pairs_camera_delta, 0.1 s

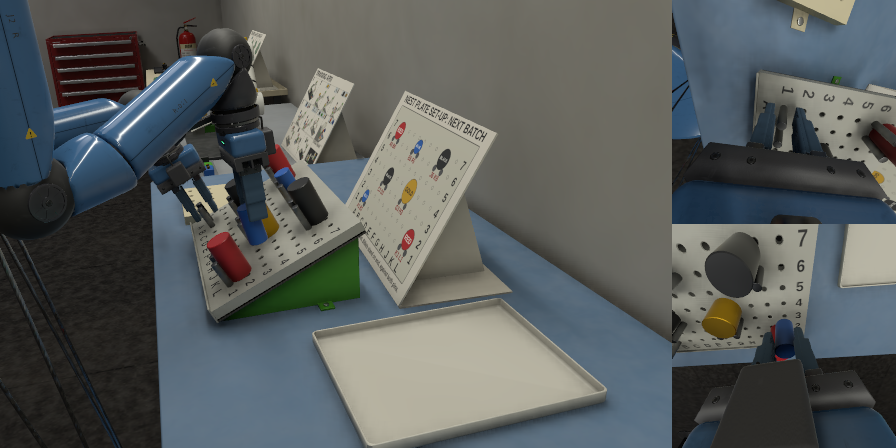R -124 -24 938, 13 92 37, 39 30 -87, 29. L -259 -28 1225, 44 79 43, 85 -52 8, 27. Base. Camera 474, -4 -93 -36

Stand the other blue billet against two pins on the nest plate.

R: position x=-16 y=-9 z=+14 rotation rx=+0.2 ry=+0.3 rz=-0.1 grip=-29 | L: position x=-11 y=-17 z=-3
